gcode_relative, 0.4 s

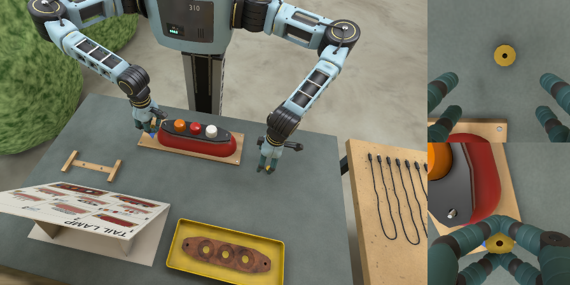R 431 -60 931, 1 0 -100, 97 -25 1, 0, tips 20 -2 130, 19 4 130, -19 4 129, -19 -2 130. L 443 371 891, -1 -1 -100, 100 2 -1, 76, tips 18 46 131, 19 -46 131, -19 -46 131, -19 46 131. Base. Camera 834 261 1570, -52 -11 -85, -23 97 1

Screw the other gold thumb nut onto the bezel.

T1 G91 G1 X-28.4 Y22.2 Z8.9 A0.1 B0.0 C46.4 S0.3
T2 G91 G1 X1.9 Y12.0 Z-22.1 A0.0 B0.0 C0.0 S75.9
